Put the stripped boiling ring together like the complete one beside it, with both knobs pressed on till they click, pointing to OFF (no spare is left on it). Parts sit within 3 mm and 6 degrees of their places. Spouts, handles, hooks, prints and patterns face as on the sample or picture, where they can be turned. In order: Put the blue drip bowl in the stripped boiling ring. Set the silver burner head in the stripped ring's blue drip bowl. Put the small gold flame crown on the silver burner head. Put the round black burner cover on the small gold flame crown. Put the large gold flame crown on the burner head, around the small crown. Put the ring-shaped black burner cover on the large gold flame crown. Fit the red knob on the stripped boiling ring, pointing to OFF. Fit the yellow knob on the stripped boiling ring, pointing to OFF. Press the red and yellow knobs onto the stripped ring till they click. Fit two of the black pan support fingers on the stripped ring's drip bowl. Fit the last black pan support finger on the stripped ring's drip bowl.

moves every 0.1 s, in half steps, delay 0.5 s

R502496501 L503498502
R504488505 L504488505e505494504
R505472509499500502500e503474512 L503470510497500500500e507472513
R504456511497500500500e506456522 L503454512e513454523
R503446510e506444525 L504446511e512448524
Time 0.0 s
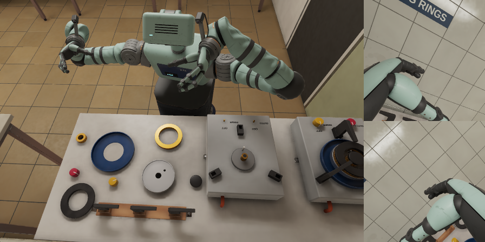C559 R406622388574495433433497426081t513490603i518589604m503590605e359684466 L492603350409523467470514594081t513510603i518411604m503411605e584634367

R502446504e504440521 L505446504e508452519
R501454498e505444519 L502456497e508456516
R499464494e507450520 L501466493e508460516
R498474493e507460520 L499476492e507464513
R499490494503500500500e506476515 L498490493503500500500e505480506
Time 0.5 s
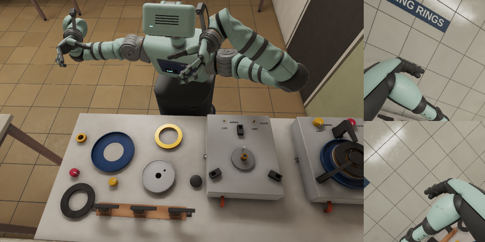C559 R407615389574494433433496426081t513490603i518589604m503590605e359678468 L492595352408523467470515594081t513510603i518411604m503411605e586628370

L500500497
hold
hold
hold
hold
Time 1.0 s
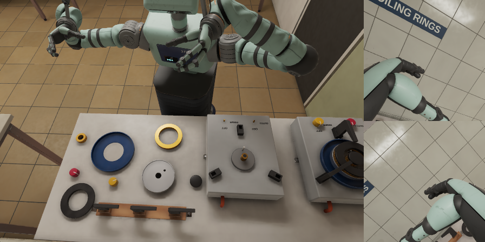C559 R406605388574494433433496426081t513490603i518589604m503590605e361664474 L492586351409523467470515594081t513510603i518411604m503411605e588616375

R504494505
R509496502502494494500
R517498498505486484500e498500496
R522498497506480472500e500498497
R530496498512474461500e498496496
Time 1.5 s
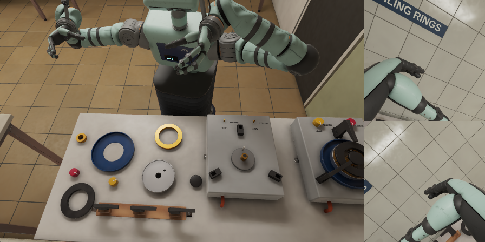C559 R406605387574495433433497426081t513490603i518589604m503590605e361663475 L492586350409524467470514594081t513510603i518411604m503411605e589615375

R534492498515468451500e499496489
R535488497518462441500e498498486
R532484497524458430500e498496486
R525480494531456420500e498494486
R515474491537454410500e499496482
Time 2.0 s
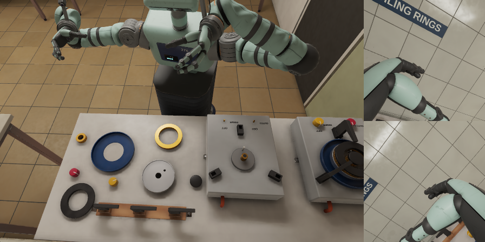C559 R410605387580485442443511419081t513490603i518589604m503590605e361663474 L492586350409524467470514594081t513510603i518411604m503411605e589615375

R502470484543454399500e499496482
R485472473549454391500e498496483
R469480461554456385500e499494482
R453492446561460378500e499494482
R442508435565462373500e499494482
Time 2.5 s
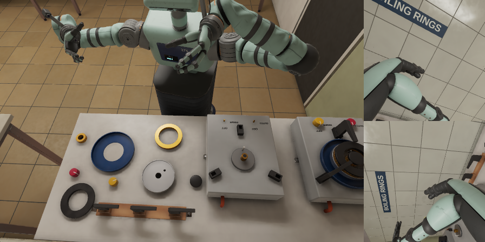C559 R418601386577448463490549413081t513490603i518589604m503590605e360662471 L492586350409523467470514594081t513510603i518411604m503411605e589615375

R435530424567468370500
R430556418570474370500
R430580418571480368500
R436604423573488369500
R446622436572498374500
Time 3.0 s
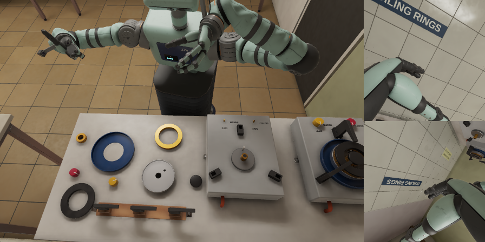C559 R407595374506419442585534460081t513490603i518589604m503590605e360660466 L492586350409523467470514594081t513510603i518411604m503411605e589615375

R458634453570506380500
R470640470568512389500
R483638487567518397500e500486487
R493630502564522408500e500484487
R501618516559524417500e500488490
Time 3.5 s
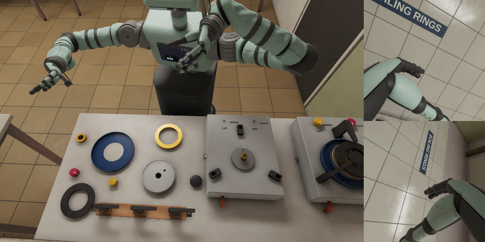C559 R387620350462502407574441468081t513490603i518589604m503590605e360658461 L492586350409523467470514594081t513510603i518411604m503411605e589615375

R509604525555526429500e500492490
R512588530551526441500e500494490
R512572530543522450500
R512554530536520460500
R512540527530516470500
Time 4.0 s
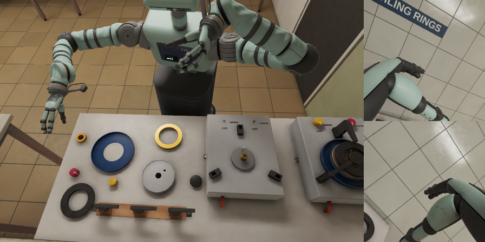C559 R381658344490575435502435424081t513490603i518589604m503590605e360656458 L492586350409523467470514594081t513510603i518411604m503411605e589615375

R510526520523512480500
R506514512513508487500
R504504505505502494500
hold
hold
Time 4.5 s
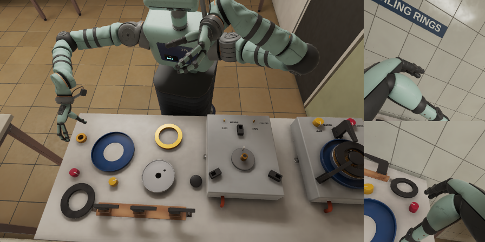C559 R385683354529592474456488411081t513490603i518589604m503590605e360654457 L492586350409523467470514594081t513510603i518411604m503411605e589615375

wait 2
R502496504
R502494504
R503492502
R503494502
hold
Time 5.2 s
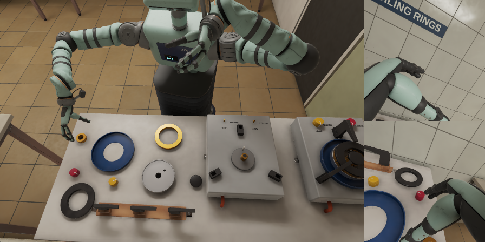C559 R386687356536591480452500412081t513490603i518589604m503590605e360654456 L492586350409523467470514594081t513510603i518411604m503411605e589615375

hold
hold
L498500503502502501500
L491504505508506503500
L480508510515512507500e493504492
L466514514523518510500e493502492
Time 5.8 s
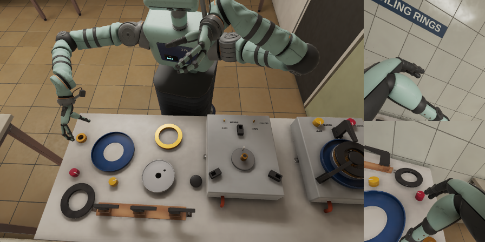C559 R386686356536591480452500412081t513490603i518589604m503590605e360654457 L492586350409523467470514594081t513510603i518411604m503411605e589615375

L457520520530526513500e489506489
L451522528539530518500e481510483
L445522536551534522500e479510481
L440520545562538525500e476512479
L438514551572540531500e473516476
L440504555586540533500e470516477
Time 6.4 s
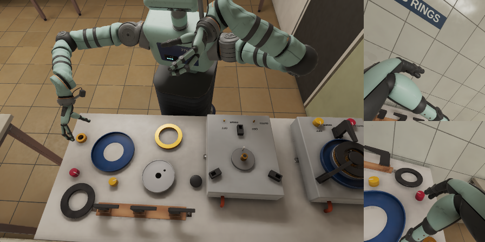C559 R386686356536591480452500412081t513490603i518589604m503590605e360654457 L487588352405522478478502597081t513510603i518411604m503411605e587615374

L444492556597540535500e467520474
L449478549610538537500e463518476
L455464536623534537500e466522476
L462454516634532535500e458528473
L466450492641530533500e457528474
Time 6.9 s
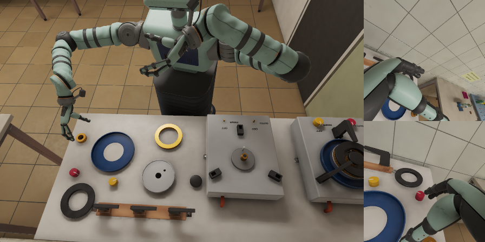C559 R386686356536591480452500412081t513490603i518589604m503590605e360654457 L470594364401500517515451586081t513510603i518411604m503410605e581617369

L468456463650526532500e456532476
R502498501 L468468430655520529500
L468486407658516528500
L466516393659512527500
L465548385657506523500
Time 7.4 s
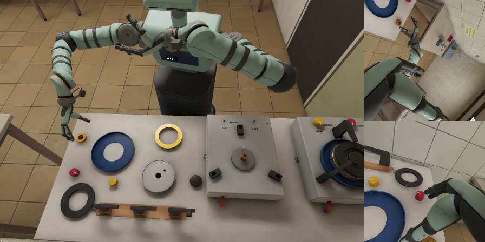C559 R386686356536591480452500412081t513490603i518589604m503590605e360653457 L457585374419444515556417491081t513510603i518411604m503410605e571622363

L465578385654500520500
L466608393649494516500e453542489
L470632411641488513500e458536493
L475646435632482509500e461532495
L482652458622476503500e460532497
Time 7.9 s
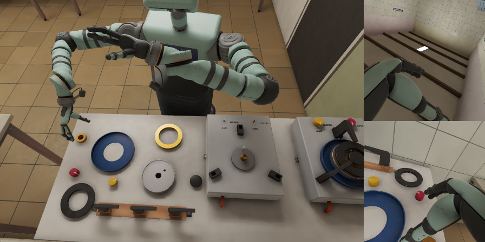C559 R386686356536591480452500412081t513490603i518589604m503590605e360654457 L447581351432458440557519420081t513510603i518411604m503410605e559630357

L489650481612474498500e463528499
L494644501600474494500e464526500
L499628517587474489500e469524501
L505612526574476486500e470520502
L507594530561478486500e475518503
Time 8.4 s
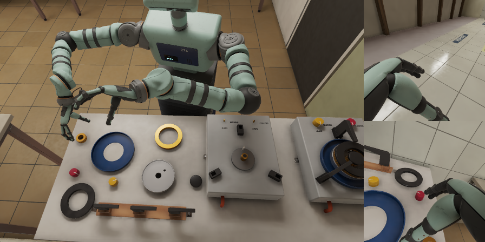C559 R386686356536591480452500412081t513490603i518589604m503590605e360654457 L438615324437545437550586512081t513510603i518411604m503410605e548639355

L508574532551480486500e478516503
L510558530540484488500
L509540525529490489500
L507524518519494492500
L505512509508496496500
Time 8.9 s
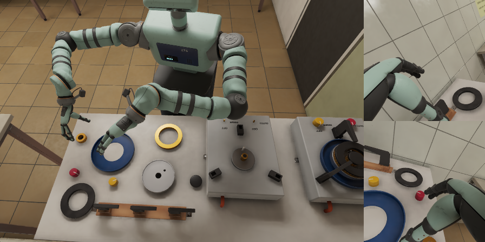C559 R386686356536591480452500412081t513490603i518589604m503590605e360654457 L436655326451586486541536584081t513510603i518411604m503410605e539647355

L505502504503498500500
hold
hold
hold
hold
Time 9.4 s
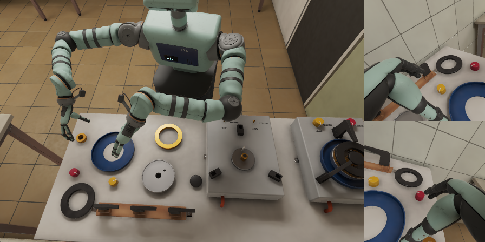C559 R386686356536591480452500412081t513490603i518589604m503590605e360654457 L438671333461591511530501595081t513510603i518411604m503410605e536649355

L503496502
L505494504
L505492504
hold
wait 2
R503522502t500505501i500495501m500494500 L503520502t500495501i500505501m500506500
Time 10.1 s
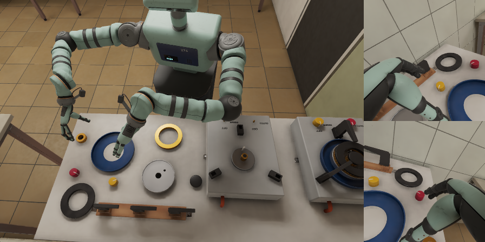C559 R386686356536591480452500412081t513490603i518589604m503590605e360654457 L438671334461591512530500596081t513510603i518411604m503410605e536649355

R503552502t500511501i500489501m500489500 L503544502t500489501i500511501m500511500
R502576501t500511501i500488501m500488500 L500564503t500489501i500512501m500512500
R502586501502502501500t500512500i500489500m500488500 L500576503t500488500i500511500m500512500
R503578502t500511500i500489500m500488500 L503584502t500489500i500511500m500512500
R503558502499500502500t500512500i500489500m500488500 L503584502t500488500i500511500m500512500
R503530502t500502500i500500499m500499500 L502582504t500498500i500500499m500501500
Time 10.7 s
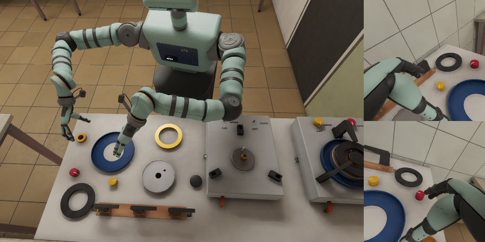C559 R386687356536591480452500412081t513490603i518589604m503590605e360655457 L438671334461591512530500596081t513510603i518411604m503411605e536650355

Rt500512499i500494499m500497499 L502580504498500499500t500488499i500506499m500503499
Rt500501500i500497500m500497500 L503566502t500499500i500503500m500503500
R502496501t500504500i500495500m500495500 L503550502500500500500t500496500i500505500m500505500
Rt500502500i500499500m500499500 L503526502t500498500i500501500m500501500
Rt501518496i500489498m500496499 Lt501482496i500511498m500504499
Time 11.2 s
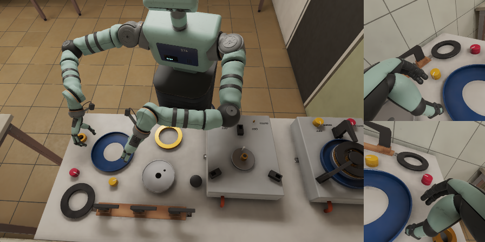C559 R386708356536591481452501412051t513507605i518571606m503571605e361666457 L438692334461591512530500596052t513493605i518429606m503429605e537663357

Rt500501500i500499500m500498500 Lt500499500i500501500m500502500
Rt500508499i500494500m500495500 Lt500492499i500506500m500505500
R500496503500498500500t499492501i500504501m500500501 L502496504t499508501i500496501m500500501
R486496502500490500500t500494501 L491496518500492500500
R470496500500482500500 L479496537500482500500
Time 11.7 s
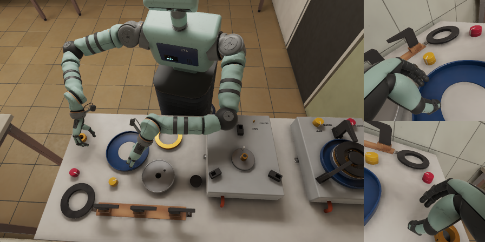C559 R386711356535591480452500412037t513515605i518564605m504565605e361667457 L438711334461591512530500595038t513485605i518436605m504435605e537673359

R454494500500474500500i500502500m500501500 L468494551500472500500i500498500m500499500
R444494500500470500500 L461494561500468500500
R450494499500472500500 L466494554499472502500
R466494499500478500500 L475494542499478502500
R484492498499488502500 L489494524500488500500
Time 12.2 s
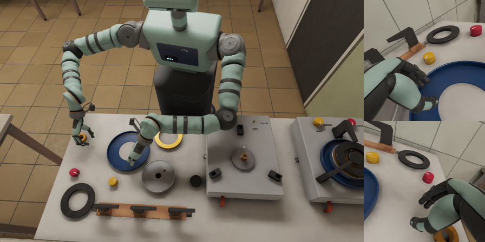C559 R385711356536591482455500411030t513519604i518561605m504562605e361666458 L437711336461591511527500596030t512481604i518439605m504438605e536673359

R497494500499496502500
R503496502
hold
hold
hold
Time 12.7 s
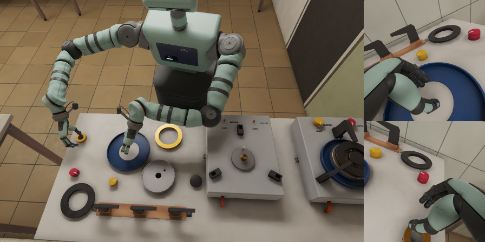C559 R372710356540591491478501403035t513516605i518563605m504563605e361666456 L428710349459591501502500600035t512484604i518437605m504437605e521677365

B498500505
B493500518
B486499536
B480498550
B478498556
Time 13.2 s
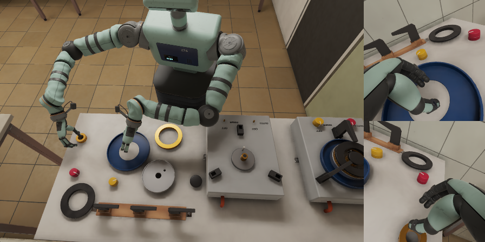C559 R371710356540591492479500402035t513516605i518563605m504563605e361666456 L427710350459591500501500600035t512484604i518437605m504437605e520677365

B479498553
B483498543
B489499527
hold
hold
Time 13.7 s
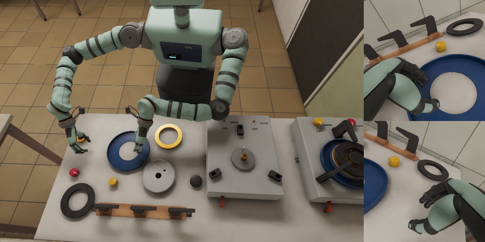C559 R388710348540591497491500400035t513516605i518563605m504563605e364666448 L444710349460591495489500599035t512484604i518437605m504437605e532677373

hold
hold
hold
hold
hold
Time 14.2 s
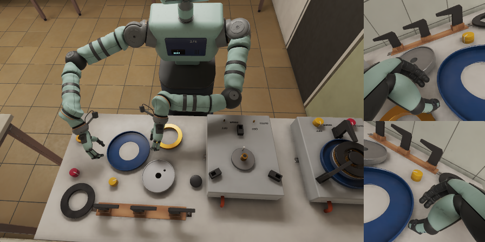C559 R403710343541591501502500400035t513516605i518563605m504563605e370666438 L459710350460591491478500598035t512484604i518437605m504437605e546677386

hold
hold
hold
R502514504 L500514503
R499532504 L499532504
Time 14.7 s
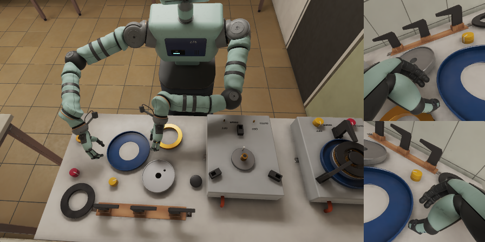C559 R403710343541591501502500400035t513516605i518563605m504563605e370666438 L459710350460591491478500598035t512484604i518437605m504437605e545677386

R500534503 L498536503
R506530502 L496530502
R512518504 L493516499
R516502505 L487502500
R521498506 L484500501
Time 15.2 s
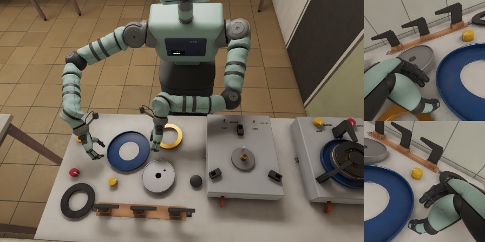C559 R403713343541591501502500400035t513516605i518563605m504563605e370667438 L458713350460591491478500598035t512484604i518437605m504437605e545677386

R520498503 L483500499
Lt503501501
R514500501i502499500 Lt505501501
Rt505499500 Lt506501501
Rt506499500i503498501 Lt507501501i503502501m500499501
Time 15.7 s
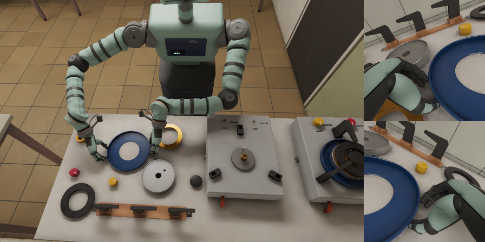C559 R405718344540592501502500400035t511516605i517563605m504563605e371670438 L456719350461591491478500598034t511484604i517437605m504438605e543680388

Rt507499500i503497501 Lt508501501m500498501
R513498503t508499501i504497501 L491498505t509502501i503503501
R513496503i504496500 L489496504t510502500i504503500
R513492503t509500501 L490494503i504503500
R516488502t510500500i504496500 L492490504t511501501i504503500
R518484503i505496500 L491484505t512501501i504503500
R516480505t511500500i505495500 L490478507m500500499
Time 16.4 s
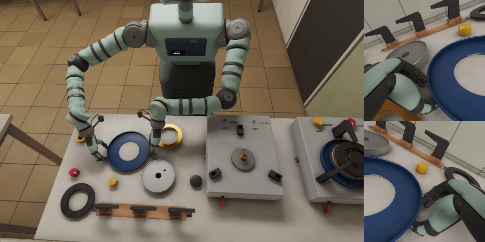C559 R405718343540592500501500400036t509515604i515565606m504563605e371670438 L455718349461592490477501597035t509484604i515435606m504437605e541680388

R516474505t512501500 L490472507t513500500i505504499m500501499e491482495
R523466503i505494499 L496464505t513500500i505504500
R551458499500498497500t512501500i505494499 L524456498t514500500
R582454495500500497500t513501500i505494499 L553452490500504503500t514499500i505504500
R602448493500502497500t513502500i505494499 L573448488500506503500
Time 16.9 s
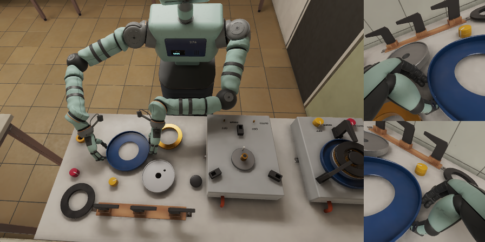C559 R405716343539592501501500400036t509515604i516565606m504563605e371669438 L455717349461592491477500597037t509485605i516436606m504436606e541680388

R610446492t513503500 L578444487500506503500e578476487
R612444493501500496500t505505500i501496500m500499500 L578444487500506503500t514498499e579472490
R610444494501502496500t503510499i500494499m500497499 L577444486500506503500
R612444493t503515498i500491499m500495499 L578444487500506503500t515498499
R610442492498500496500t505513498 L581444487500506503500
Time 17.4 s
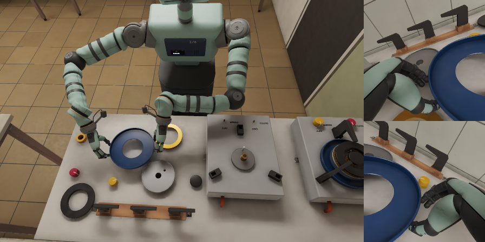C559 R414707342539592500500500400037t511514604i517564605m504563605e371665436 L465707347461592491478501598036t511486605i518437606m504437605e549676385

R609442493498500496500t506508499i503490499m500499500 L582444485502506501500
R610444494500500497500t506503500i503492499m500501500 L581444487502506501500t512496499
R610448494500500497500t506501500i503493499m500502500 L582446485500506503500t503495500i500503500m500501500
R613452494500502497500t507499501i503494500 L585452485500506503500t500490499i499506499m500503500
R616464494t507498501m500502500 L588464484500506503500t500486498i499509498m500504499
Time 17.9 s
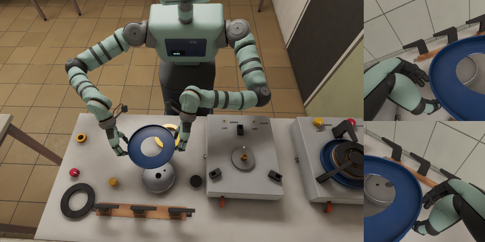C559 R436694339539592499496500400033t507517604i515566605m503561605e376662423 L487694343461592492482501598037t513486604i519437605m504437605e573669384

R617476492500500497500 L592476485500506503500i500508498
R616488491500502497500t506498501i503496500 L595490485502506501500t504492499i502507499m500501500
R616498491 L595498485500506500500t505497500i502504500m500499500
R617502492498500496500i503497500 L595502482499506502500t505499501i502506500m500500501
R616504494498502496500 L593504484499506502500t505501501i503505500
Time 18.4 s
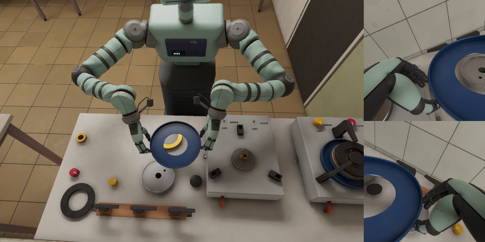C559 R465680335539592497492500400031t506520603i514566605m503561605e390658406 L515680337460592494486500599035t510484604i516436605m504438605e594662390

R615504492498502499500m500501501 L593504484499506502500t505502501m500500501
R615504492498502499500 L593504484502506501500i503501500m500498500
R613504494500502497500 L592504485502506501500t505502500
R610504494500502497500t506499501 L588504484499506502500i503500500m500498500
R598504495 L574502486499506502500
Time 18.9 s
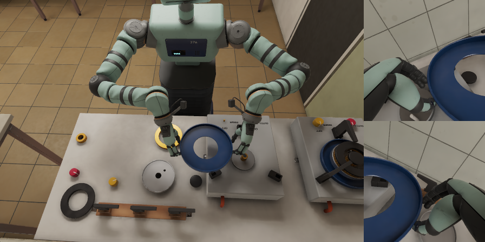C559 R494679331539592496489500401033t506518604i514565605m503562605e412657391 L544679331460591495490500599029t508480604i515438605m504440605e612660403

R578502497498500496500 L556502490t504503501
R546498503 L525498497499504502500
R521496506 L499496502
hold
R508496506
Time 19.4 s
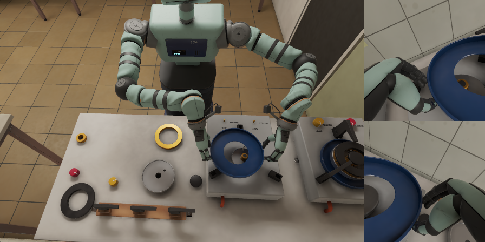C559 R522681328538592494485500401034t506518604i514565605m503563606e439656386 L572681326460592497493500600031t508481603i515437605m504438605e621658415

R508500506 L486498505
R508514506502498497500 L486512505502502501500
R507526508504498498500 L485526503504504501500
R507532508504498498500 L483532502
R508532506 L485530503502502501500
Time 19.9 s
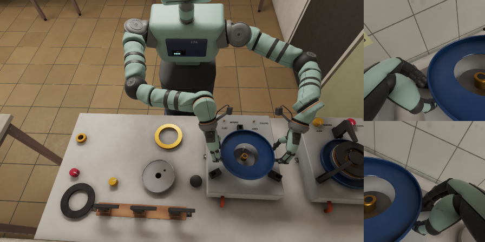C559 R529682327539592493484500401034t506517604i514565605m503563606e449655386 L579682325460591497494500600031t508481604i515437605m504438605e623658417

R508526506 L486526505
R507520508 L486520505
R507516508 L486516505
R508514506 L486514505
R508512506 L486512505
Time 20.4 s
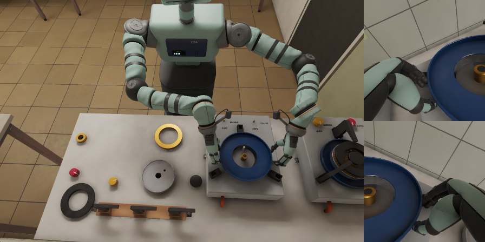C559 R529688327539592495484502401034t506517604i514565605m503563606e449658386 L579688325460592500494498600032t508481604i515437605m504438605e622660417

R508510506 L488510503
R508504506 L488504503
hold
hold
R504498505500500497500t506499500i501498500 L490498503i501500500m500499500
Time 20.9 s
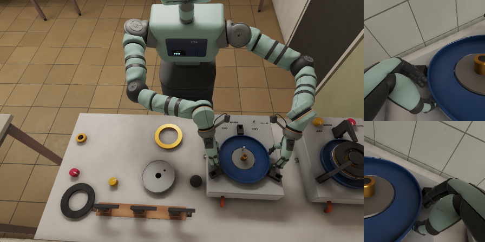C559 R529694327539592495484502401034t506517604i515565605m503563606e449662387 L579694325460592500494498600032t508481604i515437605m504438605e622663417

R499498507t506497500i501499500m500502500 L495498504t505504500i501499500m500498500
R495498506501500498500t506496500i501501500m500503500 L500496503499500502500t504506500i501497500m500496500
R489498504t505495501i501502500m500503500 L506496502500498500500i501496500m500496500
R482494504500502500500t505496501i502502500m500503500 L513494503t504506501i502497500m500496500
R478488503t503497500i502501500m500503500 L518488503
R480470503t501499500 L516470502t501501500
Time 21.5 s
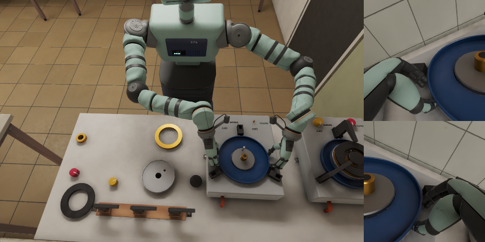C559 R529696327540592495484502401034t507517604i515565605m503563605e448663387 L579696325460592500494498600032t508481604i515437605m504438605e622664417

R479458504m500501500e484476495 L504454501
R452478503500504500500t499501500m500499500 L470454497499504502500m500501500
R420506499498510499500m500499500 L432464490499508502500
R401520497498512499500 L408468485500510500500
R396522498500512500500 L399466483500510500500
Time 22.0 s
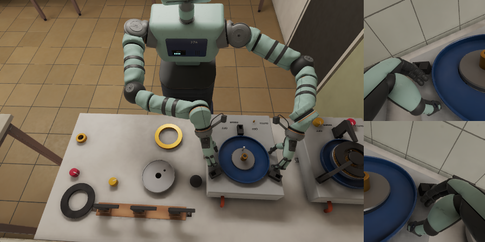C559 R526695328540592495483502401042t513512605i517566605m504566605e445664387 L581696325460592500494498600042t512488604i517433605m504433605e623664418

R396522498500512500500 L400466486499510502500
R398522497498514499500 L401466487499510502500
R400524499498514499500 L401466487499510502500
R397524499500512500500e430508532 L400472486499510502500
R396524498500512500500e433504534 L398488485499510502500
